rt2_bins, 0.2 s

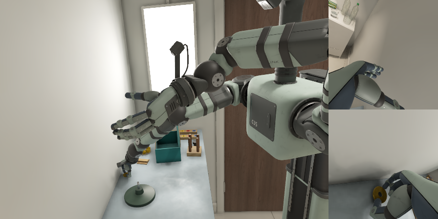R 612 -408 3, 9 5 -99, 35 -94 -1, 16, tips 14 19 91, 15 58 92, 5 37 56, -8 35 50. L 573 185 554, 90 -42 -11, -35 -85 39, 81, tips 13 10 103, 18 -89 104, 3 -89 105, -11 -90 102. Base. Camera 569 666 720, -16 -93 -34, -98 20 -8

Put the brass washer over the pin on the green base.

0 128 128 134 128 128 128 250 128 128 128 128 128 128 128 128 128 128 128 128 128 128 128 128 128 128 0 128 128 128 128 128 128 128 128 128 128 128 128 128 128 128
